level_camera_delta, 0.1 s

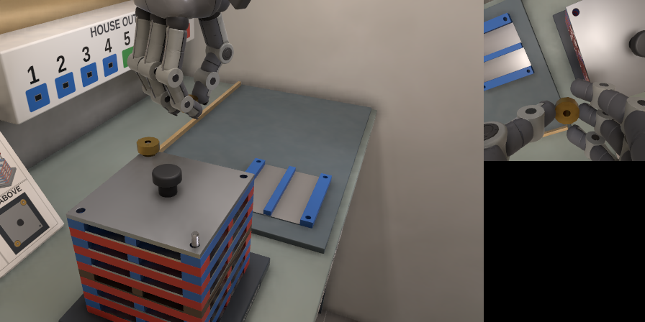R -64 213 534, 1 100 0, -70 1 -72, 23, tips 0 -21 175, 30 15 177, 0 25 179, -30 15 177. Base. Camera 462, 2 51 86, 100 -4 0

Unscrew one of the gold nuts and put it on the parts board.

R497501536500535501485t500506498i500500500m500489497r500500500 B500500500
